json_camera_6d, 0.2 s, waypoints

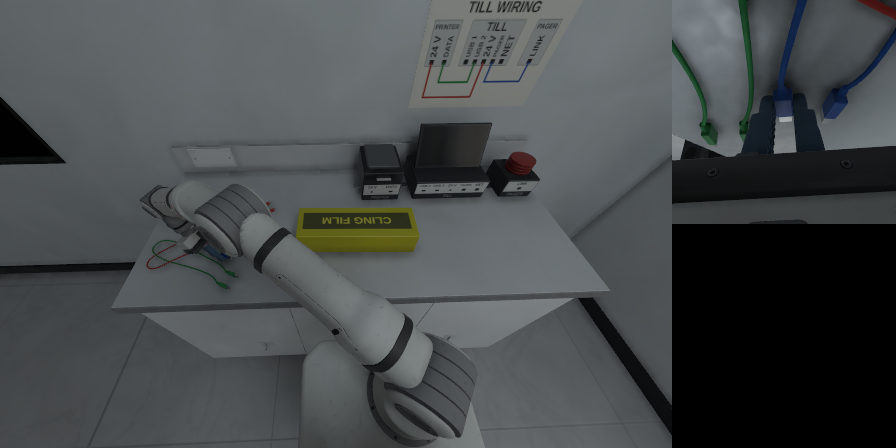R -352 94 778, 45 68 58, 30 -73 61, 15. Base. Head -1 50. Camera 1467, 0 -64 -77
{"arm": {"position": [-0.352, 0.094, 0.778], "rotation": [-0.839, 0.099, 0.535, 0.304, -0.731, 0.612], "gripper": 0.015}, "base": [0.000, 0.000, 0.000], "head": [-0.025, 0.874]}

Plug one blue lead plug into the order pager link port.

{"arm": {"position": [-0.341, 0.073, 0.746], "rotation": [-0.841, 0.097, 0.533, 0.304, -0.730, 0.612], "gripper": 0.008}, "base": [0.000, 0.000, 0.000], "head": [-0.025, 0.874]}
